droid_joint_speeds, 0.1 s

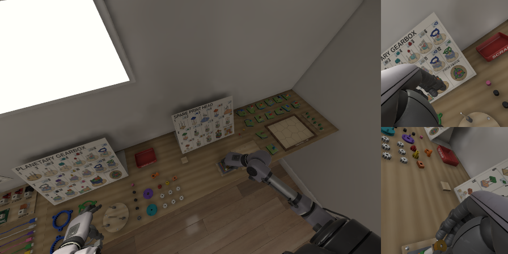R joints -27 35 118 49 -54 -32, 318 -333 105, -1 -1 -100, 75 66 -1, 14, tips 15 32 124, 22 61 126, 5 60 125, -12 42 57, -28 39 51. L joints -19 19 133 11 -76 13, 369 319 220, 0 0 -100, -100 0 0, 96, tips 15 12 123, 26 -105 124, 5 -106 125, -16 -106 122, -40 -102 103. Torso joints 711. Base. Head -28 58. Camera 221 -32 910, 47 -25 -85, -47 -88 0

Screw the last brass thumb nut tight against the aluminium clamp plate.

[0.74, -0.03, -0.51, 0.94, -1.49, -2.13, 0.78, 0.000, -0.014, -0.001, 0.000, 0.017, 0.000, 0.000, 0.020, -0.004, 0.000, 0.000, 0.000, 0.000, 0.000, 0.000, -0.01, 0.01, 0.00, 0.00, 0.01, 0.01, 0.00, 0.000, 0.000, 0.000, 0.000, 0.000, 0.000, 0.000, 0.000, 0.000, 0.000, 0.000, 0.000, 0.000, 0.000, 0.000, 0.001, 0.000, 0.000, 0.00, 0.00, 0.00]
